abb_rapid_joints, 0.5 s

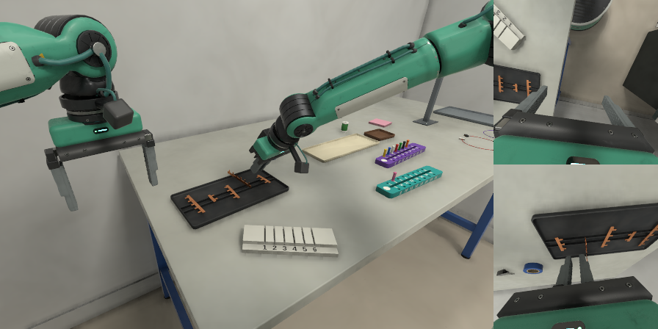R joints -44 136 34 112 79 -40 64, 654 -286 67, 57 5 -82, -9 100 0, 15. L joints 109 25 -90 93 -72 97 -112, 577 70 172, 0 0 -100, 0 100 0, 110. Torso joints 448. Camera 164 105 404, 72 -52 -47, -58 -81 0
T_ROB_R: MoveAbsJ [-44.4,135.9,34.0,111.8,78.6,-39.5,64.2], vmax, fine, tool0;
T_ROB_R: g_MoveTo 14.8;
T_ROB_L: MoveAbsJ [109.2,25.4,-90.1,92.5,-72.3,97.2,-111.7], vmax, fine, tool0;
T_ROB_L: g_MoveTo 110.0;
Set_torso [448.0];

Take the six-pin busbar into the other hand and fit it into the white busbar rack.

T_ROB_R: MoveAbsJ [-50.2,137.1,36.6,114.3,64.3,-39.8,77.8], vmax, fine, tool0;
T_ROB_L: MoveAbsJ [109.3,25.4,-90.1,92.5,-72.2,97.3,-111.7], vmax, fine, tool0;
Set_torso [446.7];
